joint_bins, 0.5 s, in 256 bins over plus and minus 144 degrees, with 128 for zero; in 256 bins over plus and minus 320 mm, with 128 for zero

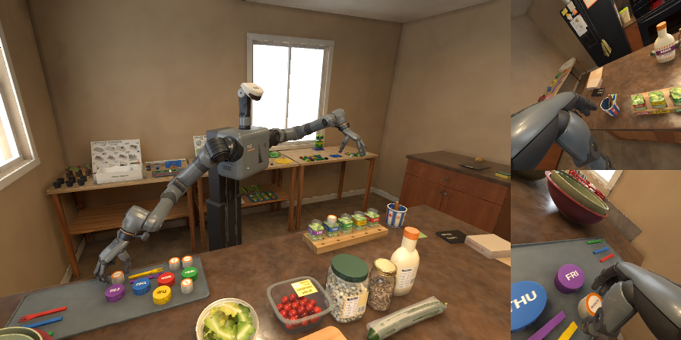R joints -45 18 52 106 17 -68 56, 17 -731 41, 1 1 -100, -21 -98 -1, 51, tips 17 13 124, 27 80 125, 6 81 125, -13 41 66. L joints 4 86 19 123 79 -80 34, 513 382 359, 1 -1 -100, -100 0 -1, 96, tips 17 13 122, 29 -106 123, 6 -107 125, -18 -107 121. Torso joints 781. Base. Camera 856 -1038 701, -55 77 -32, 81 58 1

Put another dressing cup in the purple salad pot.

128 128 128 128 128 128 128 108 128 130 128 128 126 128 128 126 128 128 128 128 128 128 128 128 128 128 128 255 128 128 128 128 128 128 128 128 128 128 128 128 128 128 128 128
